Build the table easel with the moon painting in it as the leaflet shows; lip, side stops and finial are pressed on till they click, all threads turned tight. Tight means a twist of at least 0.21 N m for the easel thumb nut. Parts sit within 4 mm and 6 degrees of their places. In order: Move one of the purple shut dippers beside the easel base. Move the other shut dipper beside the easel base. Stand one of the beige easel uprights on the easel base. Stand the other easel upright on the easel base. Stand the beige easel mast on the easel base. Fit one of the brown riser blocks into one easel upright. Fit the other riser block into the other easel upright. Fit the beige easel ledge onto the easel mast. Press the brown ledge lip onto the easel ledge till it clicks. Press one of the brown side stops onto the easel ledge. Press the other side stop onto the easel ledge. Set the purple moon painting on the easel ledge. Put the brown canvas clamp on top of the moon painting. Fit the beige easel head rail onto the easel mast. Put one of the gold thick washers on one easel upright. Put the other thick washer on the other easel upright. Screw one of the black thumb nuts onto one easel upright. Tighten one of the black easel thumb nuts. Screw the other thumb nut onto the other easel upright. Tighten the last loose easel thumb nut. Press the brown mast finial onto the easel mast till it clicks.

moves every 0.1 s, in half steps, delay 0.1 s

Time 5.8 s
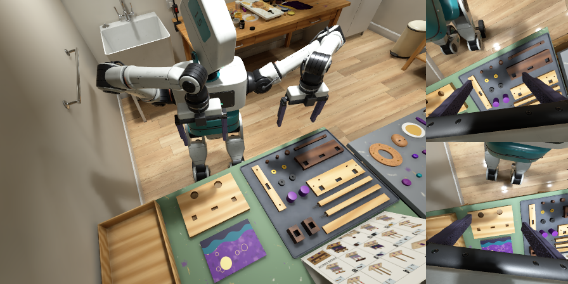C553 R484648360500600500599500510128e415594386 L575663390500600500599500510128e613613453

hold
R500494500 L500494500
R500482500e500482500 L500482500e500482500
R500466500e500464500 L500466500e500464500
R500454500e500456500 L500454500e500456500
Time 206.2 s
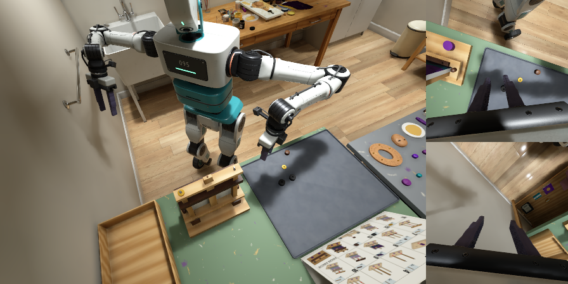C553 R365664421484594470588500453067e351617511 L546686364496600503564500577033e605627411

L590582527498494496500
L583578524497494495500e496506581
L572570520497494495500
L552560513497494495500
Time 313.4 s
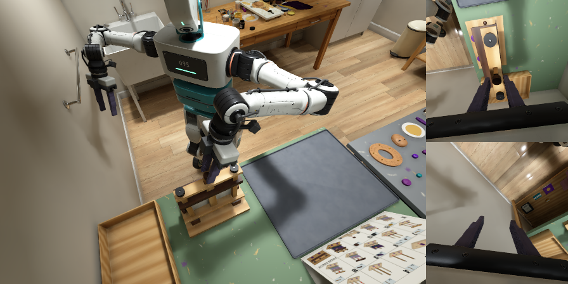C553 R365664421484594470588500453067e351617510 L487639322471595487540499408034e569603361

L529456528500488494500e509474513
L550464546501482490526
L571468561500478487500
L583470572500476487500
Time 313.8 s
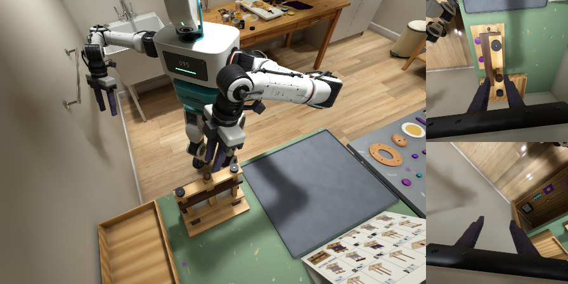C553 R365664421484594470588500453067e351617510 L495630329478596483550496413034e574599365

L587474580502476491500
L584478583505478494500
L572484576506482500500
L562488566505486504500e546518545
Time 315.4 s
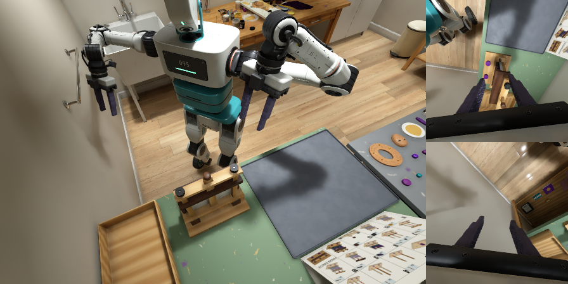C553 R365664421484594470588500453067e351617511 L523623357482597483569500427060e592606381

hold
hold
hold
hold
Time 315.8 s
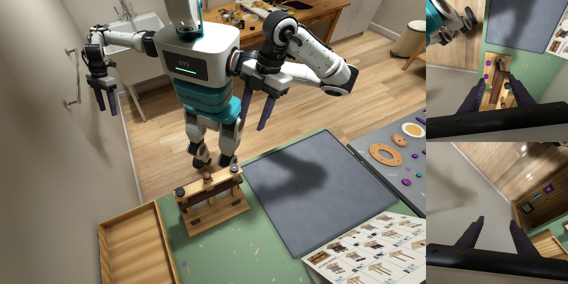C553 R365664421484594470588500453067e351617511 L523623357482597483569500427060e592606381

done
